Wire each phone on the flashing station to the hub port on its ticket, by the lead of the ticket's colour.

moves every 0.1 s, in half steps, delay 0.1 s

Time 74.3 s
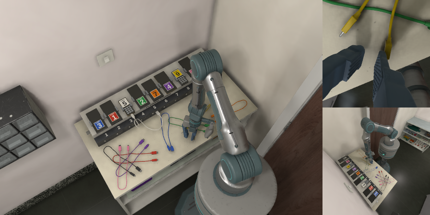C561 R525897417492597476594499467020e532739429

R501446496
R501450496
R499466496
R499482498
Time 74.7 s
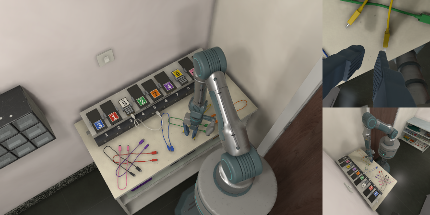C561 R526888417492597477594499467020e534730425

hold
hold
hold
R501500497501500504500
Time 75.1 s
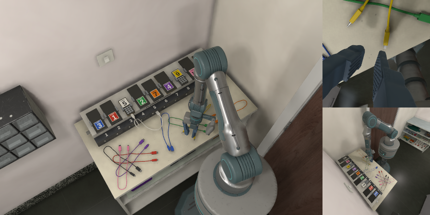C561 R526886417493597476594499467020e534728424

R501502497503502508500
R502504499503504509500
R502504499505504509500
R502504499506504506500
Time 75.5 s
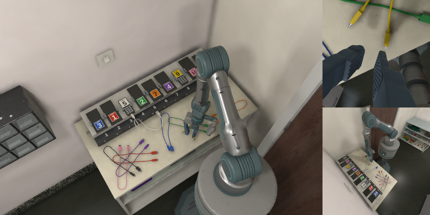C561 R526887417487597478594504465020e536729425

R504502499506502506500
R504502499506500504500
R504504499508500504500
R502504499509500501500
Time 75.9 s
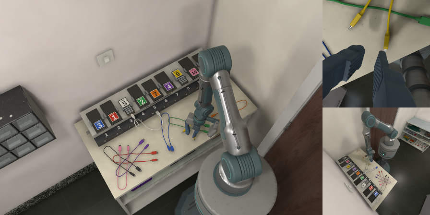C561 R526888418483597482593510465020e538730426

R504504499508498500500
R504504499510496497500
R504504499510494497500
R504504501510494497500
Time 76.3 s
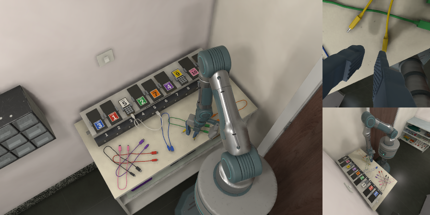C561 R527889418484598488594511467020e538730426

R504504501507494496500
R504504501507492494500
R504504499509490494500
R506504499508490492500
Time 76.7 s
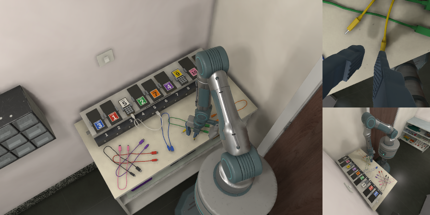C561 R528891419487599493596510472020e536731426

R506504499506490492500
R504504501506490490500
R506504501506490491500
R506504501504490491500
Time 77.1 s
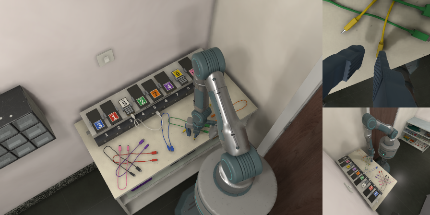C561 R529892420494600497598505480020e532732425

R506508501502490491500
R506516499501492492500
R504524497501494494500
R502524500
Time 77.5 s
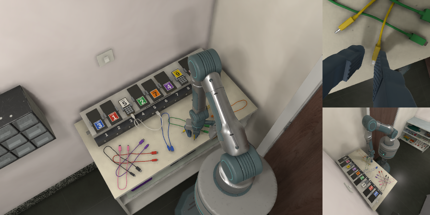C561 R530895420500600498599500486020e529734425

R500518500
R494506499
R488502500
R484502500
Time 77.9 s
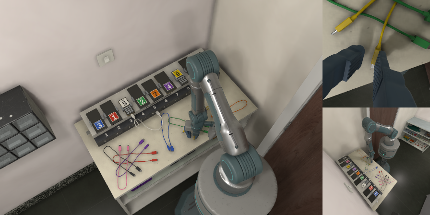C561 R530897420501600499599499487020e527737426

R482504501
R482508501
R484512500
R488516500
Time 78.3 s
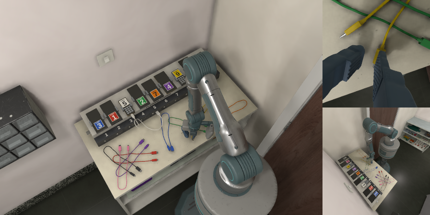C561 R526897421501600499599499487020e525737425

R492516499
R496496499
R496478499
R498456498
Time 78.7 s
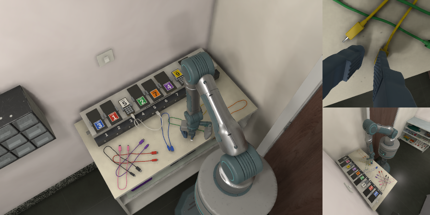C561 R525898421501600499599499487020e523739425

R502444498
R502448498
R502464498
R500482498
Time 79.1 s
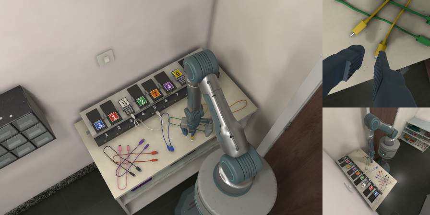C561 R525889421501600499599499487020e525729420

hold
hold
hold
R504504499493510497500
R506510501487518492500
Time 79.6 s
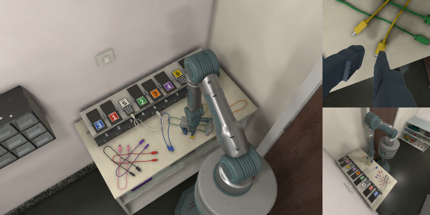C561 R525888421501600499599499487020e526727419

R507512503484520489500
R509510502487518487500
R508508500492512486500
R506506498498504486500
